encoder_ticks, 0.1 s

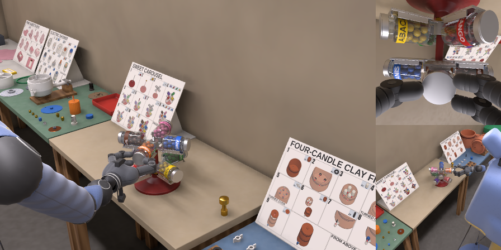R joints 70 86 -125 127 38 4 -31, 610 -348 169, 80 59 -11, -59 81 1, 35, tips 0 -30 159, 15 27 161, -15 28 160. Torso joints 746. Base. Camera -6 -1582 899, 50 76 -41, 82 -57 -5
2841,3030,630,3494,2478,2097,1690,35,0,-30,159,15,27,161,-15,28,160,746,0,0,2048

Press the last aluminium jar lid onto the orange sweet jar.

2780,2989,645,3463,2584,2137,1680,20,0,-15,152,15,16,156,-15,15,155,746,0,0,2048
